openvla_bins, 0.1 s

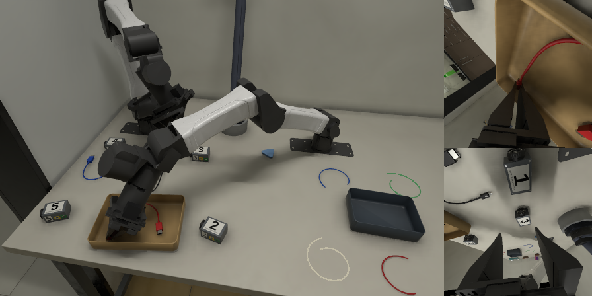R -139 -53 795, 50 74 45, 21 -60 77, 65. L -255 197 621, -46 89 2, 82 41 40, 7. Camera 565, 0 -78 -63

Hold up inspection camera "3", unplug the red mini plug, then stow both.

128 128 128 128 128 128 220 127 126 126 127 127 129 95
